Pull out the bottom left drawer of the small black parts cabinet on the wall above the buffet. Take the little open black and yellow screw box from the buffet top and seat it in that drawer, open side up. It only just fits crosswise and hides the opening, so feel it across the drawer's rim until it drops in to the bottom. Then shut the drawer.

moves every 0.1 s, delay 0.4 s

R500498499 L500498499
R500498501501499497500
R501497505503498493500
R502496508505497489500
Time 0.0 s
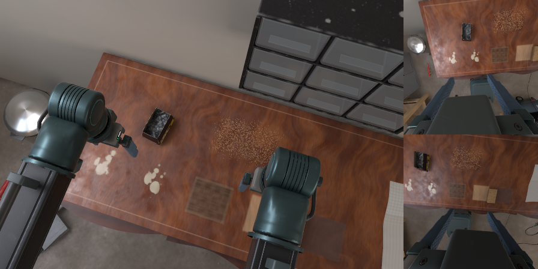C573 R533688277500600500595500470080e526625253 L451688303500600499596500471080e445625279

R503494511506495486500
R503491512507494485500
R503489513508494484500
R503486513508493484500
R503484513508493484460
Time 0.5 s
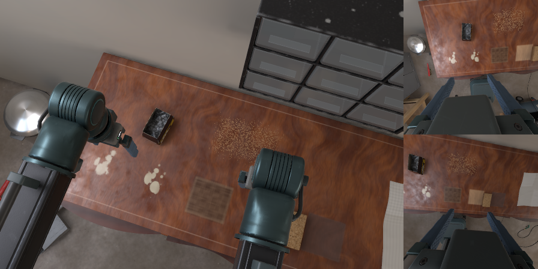C573 R534687281515599506596487474080e519625252 L452688303500600499596500471080e445625279

R503482513508493485460
R503480513508492485460
R502478513508492485500
R501476513508492485460
R502475513507492485472
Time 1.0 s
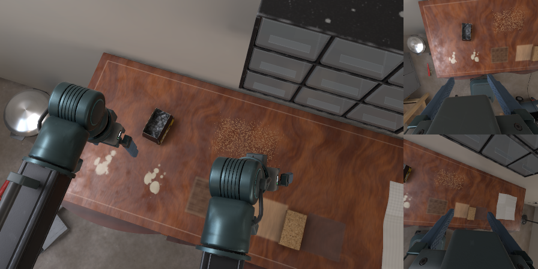C573 R536680289541588524591463483080e506625249 L452688303500600499596500471080e445625279

R502474513507492485500
R501472513507491485500
R501471513507491485500
R501470513507491486500
R500470513507491485500
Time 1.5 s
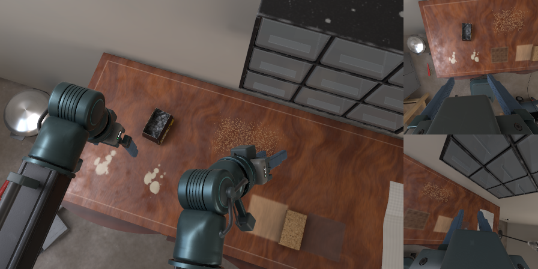C573 R537668297558569543579440489032e498625245 L452688303500600499596500471080e445625279

R500469513506491485500
R500469513506490485500
R499469513505490485500
R499469513505490485500
R499470514504490485500
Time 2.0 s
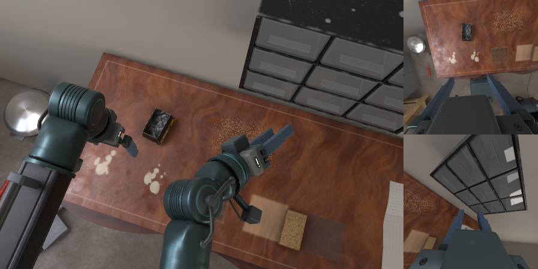C573 R537653305565545561561421493032e494625242 L452688303500600499596500471080e445625279

R499472513503490485500
R499473513503490485500
R499474513502490485500
R498476513501490484500
R498478513501490484500
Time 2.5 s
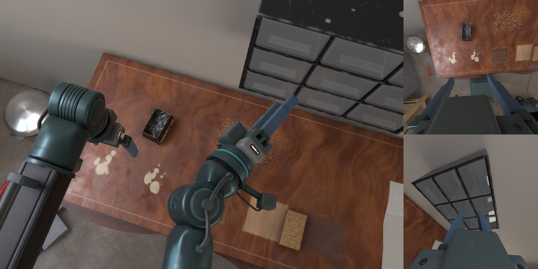C573 R537638313561521576537407496032e496625240 L452688303500600499596500471080e445625279

R498482511500491486500
R498487509500492489500
R499490507500494492500
R499493504500496494500
hold
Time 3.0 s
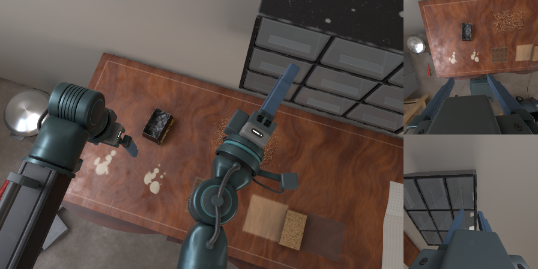C573 R536628321549504587510400499032e502625242 L452688303500600499596500471080e445625279

R499497499500500499500
hold
hold
hold
hold
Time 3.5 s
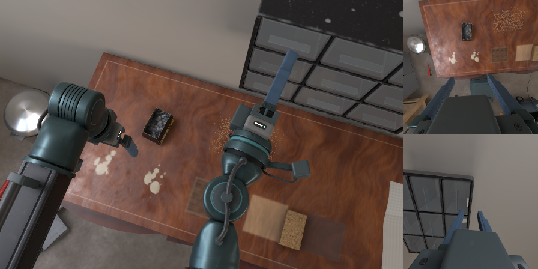C573 R535625323544500590500400500032e504625242 L452688303500600499596500471080e445625279

R500498499
R500501499 L499501499
R500505499e501507500 L499505499e500507501
R500510498e501512500 L500510499e500512501
R500515498e501517500 L500515499e501517500
R500519499e501520501 L500519499e500520500
R500523499e501521501 L500523499e500521500
R500526499e501521500 L500526499e500521500
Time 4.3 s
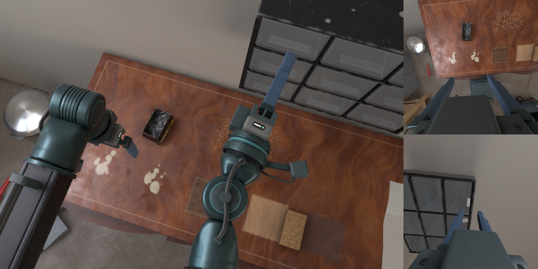C573 R535628324544500590500400500032e504628243 L451691303500600499596500471080e445628279

R499525498e501521500 L500526498e500521500
R499522498e501521500 L500525498e500521500
R499522499e501521501 L500526499e500521501
R500522499e501521501 L500526499e500521501
R500521499e501521501 L500526499e500521501
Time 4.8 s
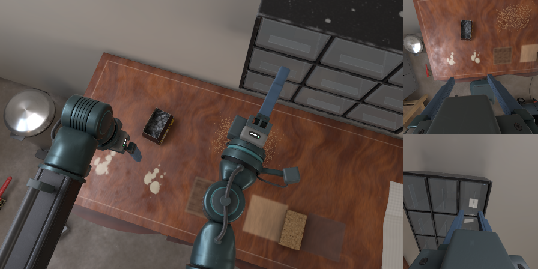C573 R536642324544502590501400502032e504640242 L451703303500600499596500471080e445640279

R500521498e501521500 L499525499e500521501
R500521499e501521500 L499525499e500521501
R500523499e501521501 L500526499e500521501
R500523499e501521500 L500526499e500521501
R499521498e501521500 L500526499e500521501
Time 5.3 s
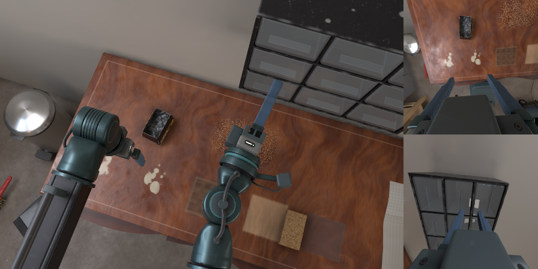C573 R535654323544502590501400501032e504652242 L451715303500600499596500471080e445652279

R499522498e501521500 L500527499e500521501
R499521499e501521501 L500525499e500521501
R500522499e501521501 L500526499e500521501
R500521499e501521501 L500526499e500521501
R500522499e501521501 L500526499e500521501
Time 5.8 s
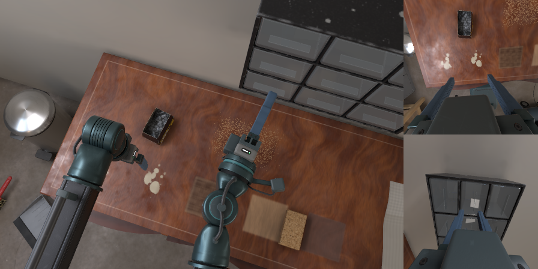C573 R535667323544502590501400502032e504665242 L451728303500600499596500471080e445665279

R500522499e501521501 L500525499e500521501
R500520499e501521500 L500524499e500521500
R500517499e501521500 L499521499e500521500
R499512499e501517500 L499515499e500517500
R499506498e501510500 L500508499e500510501
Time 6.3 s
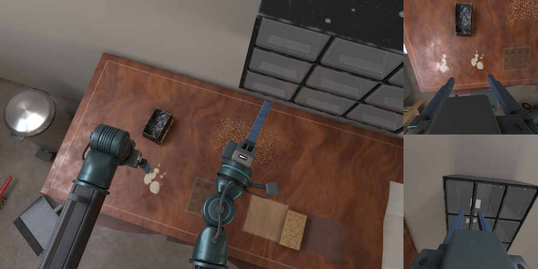C573 R535679324544502590501400501032e504677243 L452740303500600499596500471080e445677279

R500501498
hold
hold
hold
R504498513500499500488
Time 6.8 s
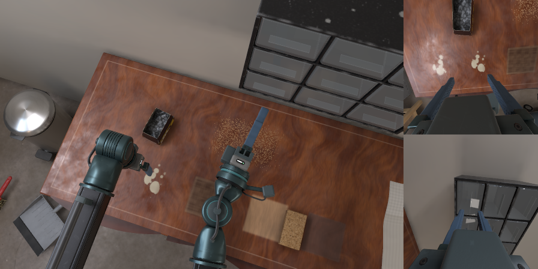C573 R535686323544500590500400500032e504685242 L452748303500600499596500471080e445685279

R508498527
R510498533
R509497530
R505497517
hold
hold
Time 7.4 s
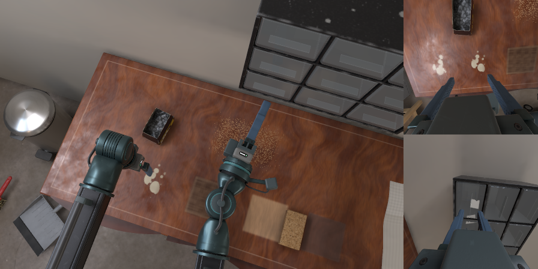C573 R538686332543500590500400500021e507685252 L452748303500600499596500471080e445685279

R500497498500500500480
hold
hold
hold
R499498499
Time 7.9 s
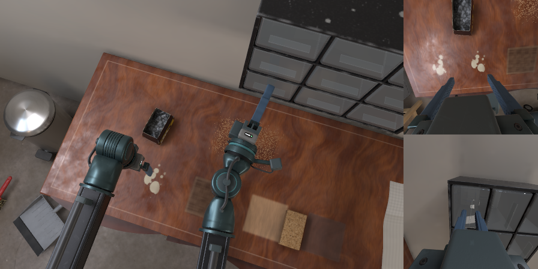C573 R540685338543500590500400500020e509685257 L452748303500600499596500471080e445685279

hold
R499497498
R497497491
R494497482
R491497474
R490497469
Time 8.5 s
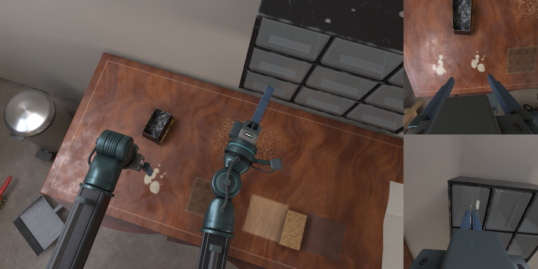C573 R540685338543500590500400500003e509685257 L452748303500600499596500471080e445685279

R489497468
R489497468
R489497468
R489497469
R491497473
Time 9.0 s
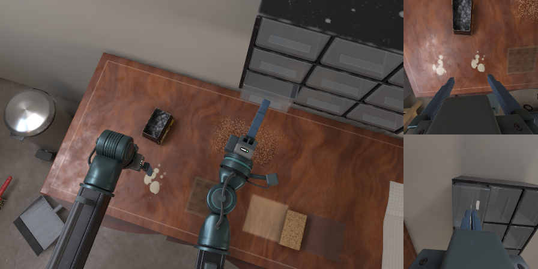C573 R536685326543500590501400500003e505685243 L452748303500600499596500471080e445685279

R493497479
R495497486
R496497491
hold
hold
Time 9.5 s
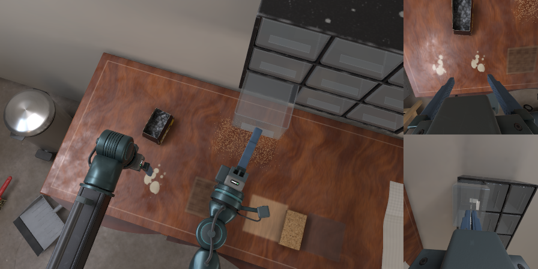C573 R531685311543500590501400500003e500685228 L452748303500600499596500471080e445685279

hold
R498497496500500499517
hold
hold
hold
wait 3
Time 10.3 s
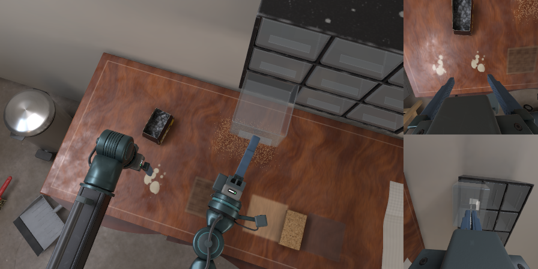C573 R531685308543500590500400500003e500685227 L452748303500600499596500471080e445685279

hold
R498498494 L496498499502500499500
R493499484501500501500 L491498498505499499500
R489500479502501505500 L485497496509499498500
R490502483504502511500 L480496495512498497500
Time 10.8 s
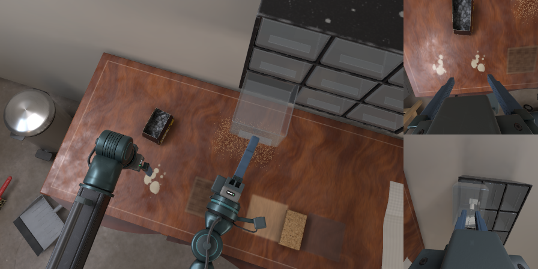C573 R530685307543500590500400500020e500685226 L451748303500600499596500471080e445685279

R491504488505503515500 L477494494513498497500
R490506491505503517500 L477492495514498497500
R489507493505503517500 L477491495514498497500
R488507495504504516500 L477489495514498497500
R487508496504504516500 L477488496514498497500
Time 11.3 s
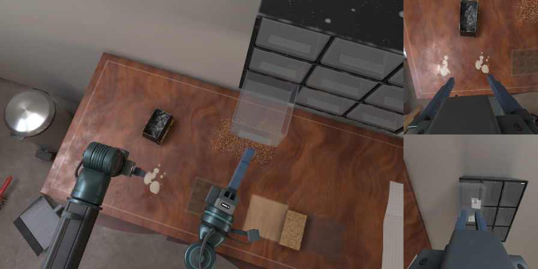C573 R526686300545502589512401496020e494685219 L444747301503599514596501473080e435685266

R486509498504503517500 L477487495514498497500
R485510500504503517540 L477485495514498496500
R484511501503504517540 L477483495513499496500
R482511502503504517540 L477482495513498497500
R480512504503503516540 L477481494514498497500
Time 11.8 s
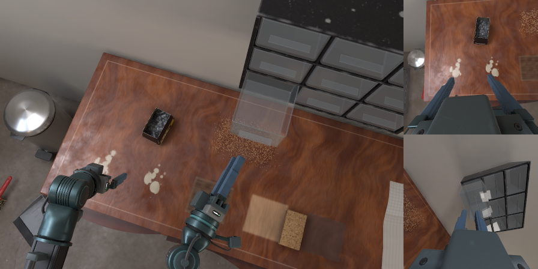C573 R520691297549509587542410486020e487685218 L431742299508591540597502477080e421685247

R478513507502503516540 L477480494514498497500
R476514508502504517530 L476478494514498497500
R475514510501504517500 L479478495512498497500
R473514511501503517500 L482480495511498498500
R471515513501504517500 L487485496508499498500
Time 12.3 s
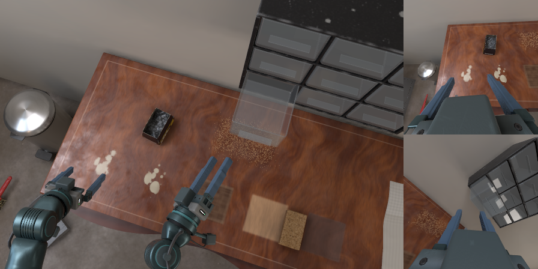C573 R509698299550520584567429478057e478685222 L419734296512577562598501480080e408685231

R469516515500504517500 L491489497506499499500
R466517517500504517500 L495493498
R464517518500504517500 L498496498502500500500
R461516520499504516500
R460516521499505516500
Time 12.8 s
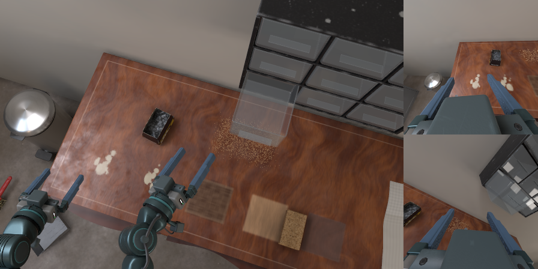C573 R492708307547536581585457470080e466685232 L408724294513563577599500484080e400685221

R459516521498505516500 L500499499
R458516521498504515500
R462514520498504513500
R467511517498503510500
R476507512498502507500
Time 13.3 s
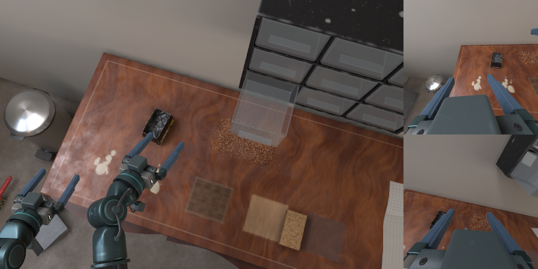C573 R473716318541550576591482463080e450685247 L408724294513562578599500484080e400685220

R484504507499502505500
R491502504500501503500
hold
hold
hold
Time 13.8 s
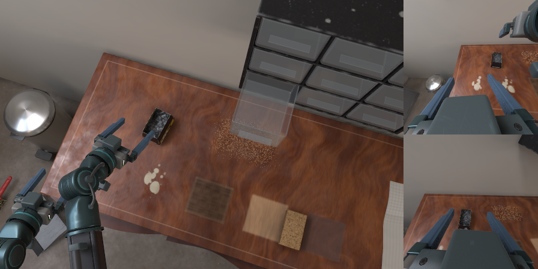C573 R455723327535561571590498457080e439685259 L408724294513562578599500484080e400685220

hold
hold
L501498498
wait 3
R500500499 L501500499
R500505499e500506501 L501505499e500506501
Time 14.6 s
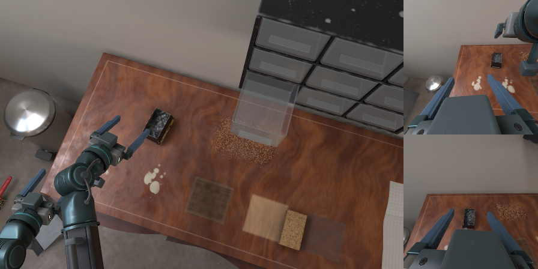C573 R453724328534561571590500457080e438685259 L408724294513561578599500484080e400685220

R500511499e500512500 L500511499e500512500
R501517499e501518500 L500517498e500518500
R501522498e501521501 L500522498e500521501
R501526498e501522503 L501526499e500522503
R500527499e501521503 L501526499e500521504
R500524499e501521502 L501524499e500521502
